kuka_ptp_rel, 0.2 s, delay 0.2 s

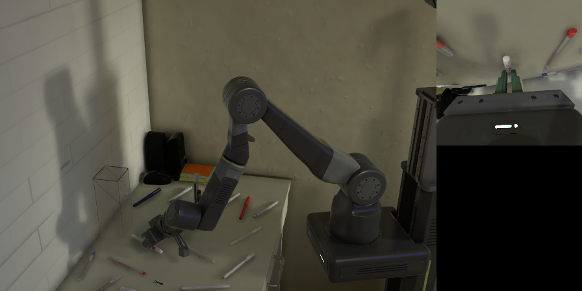R joints -3 59 95 -97 33 -39, 676 -80 34, 46 -52 -72, 75 66 1, 8. Torso joints 416. Base. Camera 630 1256 977, -12 -90 -43, -99 13 -1

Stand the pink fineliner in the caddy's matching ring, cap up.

PTP_REL {A1 -1.53, A2 -0.32, A3 -0.34, A4 2.65, A5 6.32, A6 12.16}
GRIP(0.0)
